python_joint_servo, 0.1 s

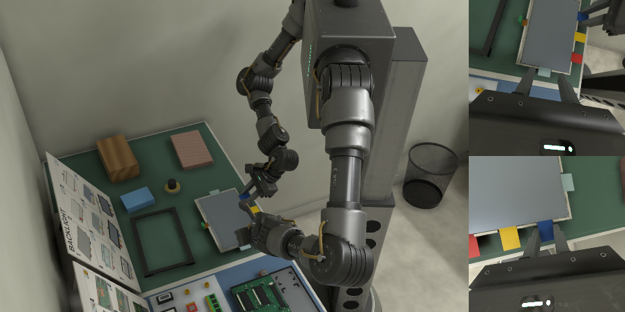R joints 34 4 -115 93 -4 -91 -91, 291 12 28, 55 -3 -83, 41 -86 30, 25. L joints 1 61 -56 118 -22 -22 -148, 282 242 93, 25 -54 -80, -90 -43 0, 46. Torso joints 942. Base. Camera 275 1217 1244, 4 -76 -65, -100 -4 -1
right.servo_j([0.598, 0.069, -2.013, 1.629, -0.078, -1.590, -1.582])
right.gripper.move(0.025)
left.servo_j([0.020, 1.060, -0.977, 2.060, -0.378, -0.378, -2.575])
left.gripper.move(0.046)
torso.move(0.942)
base.move(0.000, 0.000, 0.000)

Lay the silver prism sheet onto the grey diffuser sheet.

right.servo_j([0.586, 0.074, -1.988, 1.629, -0.087, -1.590, -1.600])
right.gripper.move(0.000)
